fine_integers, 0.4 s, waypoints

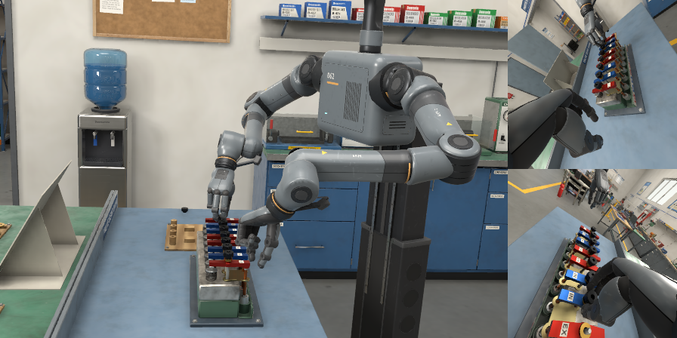R 430 -124 176, 1 -2 -100, 64 77 -1, 26, tips 17 26 124, 25 68 125, 6 68 125, -13 40 66. L 538 299 217, 17 4 -98, -25 97 0, 13, tips 16 -26 123, 25 -67 125, 6 -43 74, -13 -40 67. Base. Camera 1129 1417 719, -44 -87 -23, -89 45 5
43027,-12427,17648,10650,29432,-210,2574,1686,2571,12357,2542,6797,12478,560,6795,12452,-1311,4016,6586,53818,29892,21734,-3755,29415,319,1257,1630,-2606,12346,2533,-6695,12475,560,-4329,7434,-1310,-4010,6650,0,0,0

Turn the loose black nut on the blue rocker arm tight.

43348,-12540,17815,2280,31313,-66,2582,1717,2533,12354,2534,6807,12476,560,6804,12449,-1332,4001,6571,53851,29975,21682,-3758,29425,308,1295,1638,-2610,12349,2520,-6663,12473,560,-4330,7445,-1320,-4037,6621,0,-3,0
